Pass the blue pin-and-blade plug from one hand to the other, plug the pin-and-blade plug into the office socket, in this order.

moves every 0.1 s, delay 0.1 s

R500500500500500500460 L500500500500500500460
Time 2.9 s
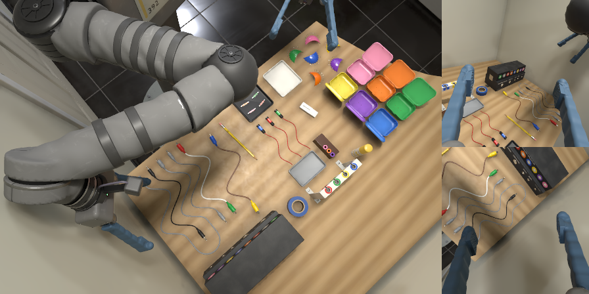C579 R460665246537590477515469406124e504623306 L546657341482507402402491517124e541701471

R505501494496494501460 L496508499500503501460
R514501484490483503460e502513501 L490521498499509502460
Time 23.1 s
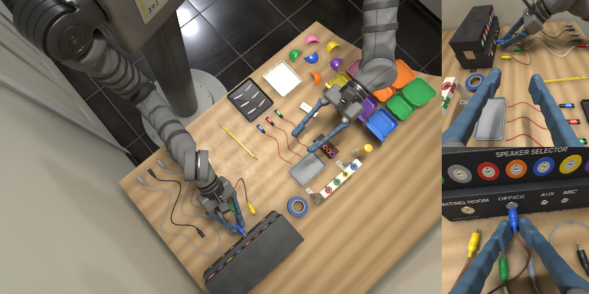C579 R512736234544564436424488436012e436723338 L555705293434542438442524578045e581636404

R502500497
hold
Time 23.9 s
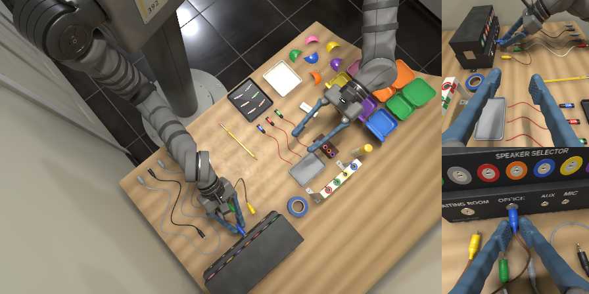C579 R512736234544564436424488436012e436723338 L555705293434542438442524578045e581636404

hold
R502499497
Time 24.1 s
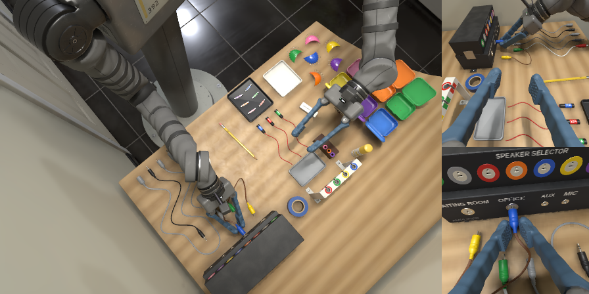C579 R512736234544564436424488436012e436723338 L555705293434542438442524578045e581636404

R503499495
R505499494
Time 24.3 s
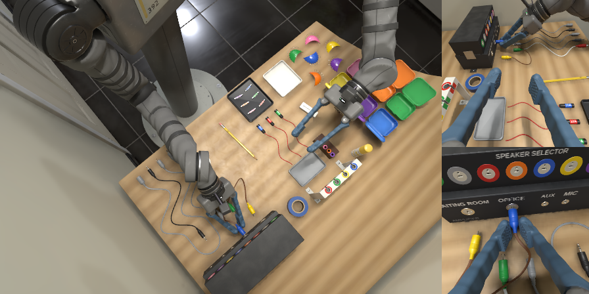C579 R512736234544564437424488436012e436723338 L555705293434542438442524578045e581636404

R506499493
R506498492
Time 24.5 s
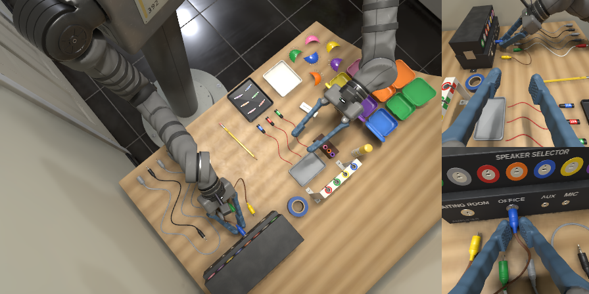C579 R513736233543564437424488436012e437723337 L555705293434542438442524578045e581636404

R507498492
hold
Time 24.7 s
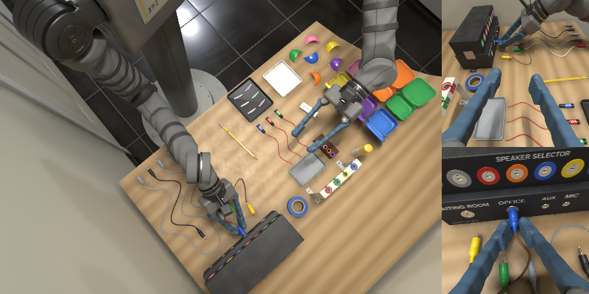C579 R513736233543564437424488436012e437723337 L555705293434542438442524578045e581636404

R504498494
hold
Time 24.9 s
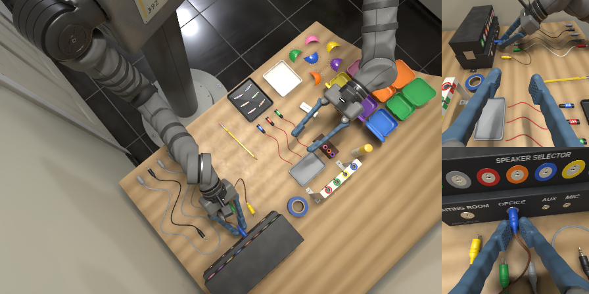C579 R513736233543564437424488436012e438723336 L555704293434542438442524578045e581636404

hold
hold
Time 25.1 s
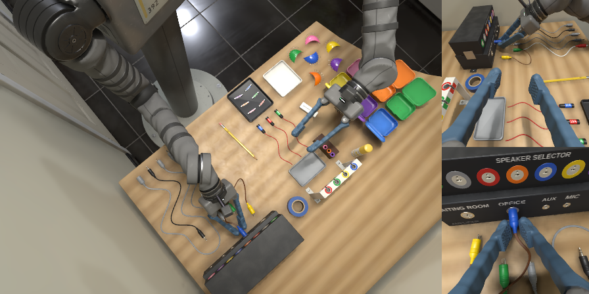C579 R513736233543564437424488436012e438723336 L555704293434542438442524578045e581636404

hold
hold
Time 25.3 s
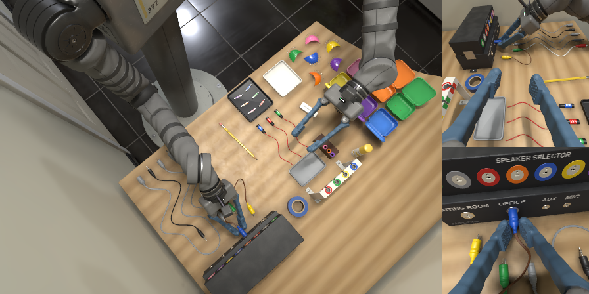C579 R513736233543564437424488436012e438723336 L555704293434542438442524578045e581636404

hold
hold
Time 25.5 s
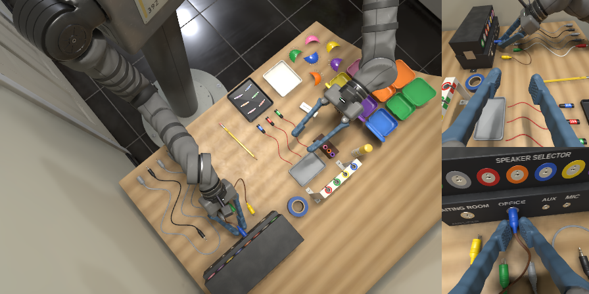C579 R513736233543564437424488436012e438723336 L555704293434542438442524578045e581636404

R502499497
R500499499
